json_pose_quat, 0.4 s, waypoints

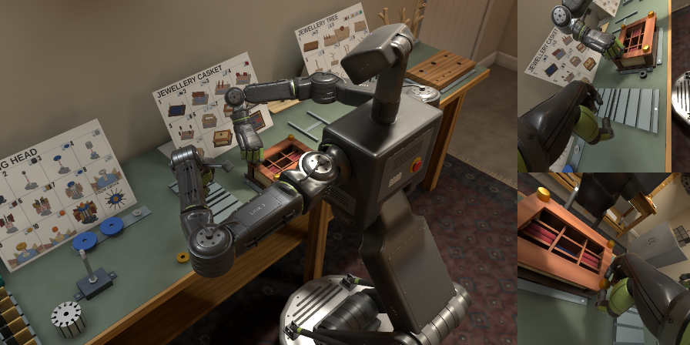R 429 90 79, 0 8 -100, -98 18 1, 13, tips 17 27 106, 17 67 108, 6 43 74, -10 40 66, -22 39 60. L 354 323 159, 0 -1 -100, -64 77 -1, 16, tips 17 -25 107, 18 -69 107, 6 -43 74, -10 -41 66, -21 -39 60. Base. Camera -510 877 1125, 56 -49 -67, -66 -75 -1
{"right": {"position": [0.429, 0.090, 0.079], "rotation": [0.026, -0.639, 0.768, 0.030], "gripper": 0.013, "thumb": [0.017, 0.027, 0.106], "index": [0.017, 0.067, 0.108], "middle": [0.006, 0.043, 0.074], "ring": [-0.010, 0.040, 0.066], "little": [-0.022, 0.039, 0.060]}, "left": {"position": [0.354, 0.323, 0.159], "rotation": [0.002, 0.338, -0.941, 0.004], "gripper": 0.016, "thumb": [0.017, -0.025, 0.107], "index": [0.018, -0.069, 0.107], "middle": [0.006, -0.043, 0.074], "ring": [-0.010, -0.041, 0.066], "little": [-0.021, -0.039, 0.060]}, "base": [0.000, 0.000, 0.000]}

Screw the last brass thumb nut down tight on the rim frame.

{"right": {"position": [0.429, 0.090, 0.080], "rotation": [0.025, -0.628, 0.777, 0.028], "gripper": 0.006, "thumb": [0.017, 0.032, 0.106], "index": [0.017, 0.062, 0.108], "middle": [0.006, 0.043, 0.073], "ring": [-0.010, 0.041, 0.065], "little": [-0.021, 0.039, 0.060]}, "left": {"position": [0.353, 0.323, 0.159], "thumb": [0.018, -0.025, 0.107], "middle": [0.006, -0.044, 0.074]}}
